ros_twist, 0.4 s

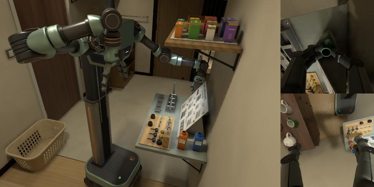R 332 -395 551, 0 0 -100, 0 100 0, 126, tips 0 -75 146, 12 74 147, -12 74 147. L 576 458 136, -4 -8 -100, 100 -6 -3, 16, tips 0 16 144, 12 -17 146, -12 -17 146. Base. Camera 711 -953 882, -37 78 -51, 90 44 3

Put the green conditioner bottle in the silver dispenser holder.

right_twist: {linear: {x: 0.001, y: 0.000, z: 0.000}, angular: {x: 0.00, y: 0.00, z: 0.00}}
right_gripper: {position: 0.126}
right_thumb: {thumb_x: 0.000, thumb_y: 0.000, thumb_z: 0.000}
right_index: {index_x: 0.000, index_y: 0.000, index_z: 0.000}
right_middle: {middle_x: 0.000, middle_y: 0.000, middle_z: 0.000}
left_twist: {linear: {x: -0.072, y: 0.011, z: 0.079}, angular: {x: 0.00, y: 0.00, z: -0.04}}
left_gripper: {position: 0.001}
left_thumb: {thumb_x: 0.000, thumb_y: 0.000, thumb_z: 0.000}
left_index: {index_x: 0.000, index_y: 0.000, index_z: 0.000}
left_middle: {middle_x: 0.000, middle_y: 0.000, middle_z: 0.000}
cmd_vel: {linear: {x: 0.000, y: 0.000}, angular: {z: 0.000}}
